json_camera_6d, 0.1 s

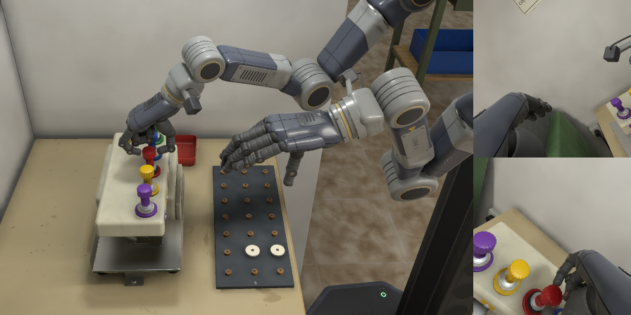R -180 -6 1087, -3 79 61, -99 6 -13, 18, tips 18 24 107, 17 70 108, 6 43 66, -10 40 59, -21 39 53. L 35 17 828, -50 72 48, 85 32 41, 96, tips 15 12 123, 21 -106 124, 4 -106 125, -13 -107 122, -28 -104 102. Base. Camera 1661, 4 -79 -62
{"right": {"position": [-0.180, -0.006, 1.087], "rotation": [0.134, 0.612, -0.779, -0.990, 0.056, -0.127], "gripper": 0.018, "thumb": [0.018, 0.024, 0.107], "index": [0.017, 0.070, 0.108], "middle": [0.006, 0.043, 0.066], "ring": [-0.010, 0.040, 0.059], "little": [-0.021, 0.039, 0.053]}, "left": {"position": [0.035, 0.017, 0.828], "rotation": [-0.146, -0.614, 0.775, 0.854, 0.317, 0.412], "gripper": 0.096, "thumb": [0.015, 0.012, 0.123], "index": [0.021, -0.106, 0.124], "middle": [0.004, -0.106, 0.125], "ring": [-0.013, -0.107, 0.122], "little": [-0.028, -0.104, 0.102]}, "base": [0.000, 0.000, 0.000]}

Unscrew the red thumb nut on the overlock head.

{"right": {"position": [-0.181, -0.006, 1.086], "rotation": [-0.340, 0.574, -0.745, -0.940, -0.235, 0.248], "gripper": 0.017, "thumb": [0.017, 0.026, 0.107], "index": [0.017, 0.067, 0.108], "middle": [0.006, 0.043, 0.073], "ring": [-0.010, 0.040, 0.065], "little": [-0.021, 0.039, 0.058]}, "left": {"position": [0.035, 0.018, 0.828], "rotation": [-0.146, -0.615, 0.775, 0.854, 0.317, 0.412], "gripper": 0.096, "thumb": [0.015, 0.012, 0.123], "index": [0.021, -0.106, 0.124], "middle": [0.004, -0.106, 0.125], "ring": [-0.013, -0.107, 0.122], "little": [-0.028, -0.104, 0.102]}, "base": [0.000, 0.000, 0.000]}
